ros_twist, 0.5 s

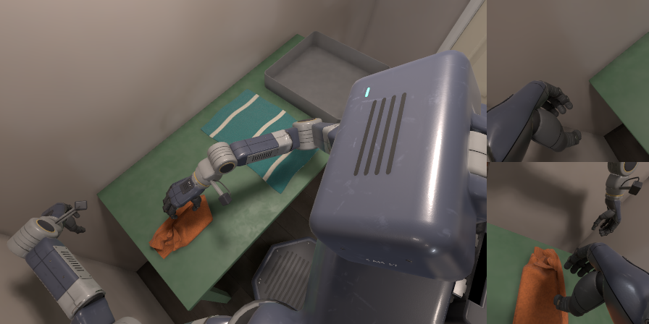R 464 76 912, 11 24 -96, 53 81 26, 48, tips 15 16 124, 21 79 125, 4 78 125, -13 79 122, -27 81 109. L 711 281 943, 0 0 -100, -96 28 0, 39, tips 15 -20 125, 21 -74 125, 4 -73 125, -13 -74 121, -28 -76 109. Base. Camera 109 167 1707, 32 -36 -87, -84 -54 -8

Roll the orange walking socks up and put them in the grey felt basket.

right_twist: {linear: {x: -0.025, y: -0.120, z: -0.002}, angular: {x: 0.43, y: -0.31, z: 0.15}}
right_gripper: {position: 0.048}
right_thumb: {thumb_x: 0.000, thumb_y: 0.000, thumb_z: 0.000}
right_index: {index_x: 0.000, index_y: 0.000, index_z: 0.000}
right_middle: {middle_x: 0.000, middle_y: 0.000, middle_z: 0.000}
right_ring: {ring_x: 0.000, ring_y: 0.000, ring_z: 0.000}
right_little: {little_x: 0.000, little_y: 0.000, little_z: 0.000}
left_twist: {linear: {x: 0.000, y: -0.001, z: 0.000}, angular: {x: 0.00, y: 0.00, z: 0.00}}
left_gripper: {position: 0.038}
left_thumb: {thumb_x: 0.000, thumb_y: 0.000, thumb_z: 0.000}
left_index: {index_x: 0.000, index_y: 0.000, index_z: 0.000}
left_middle: {middle_x: 0.000, middle_y: 0.000, middle_z: 0.000}
left_ring: {ring_x: 0.000, ring_y: 0.000, ring_z: 0.000}
left_little: {little_x: 0.000, little_y: 0.000, little_z: 0.000}
cmd_vel: {linear: {x: 0.000, y: 0.000}, angular: {z: 0.000}}
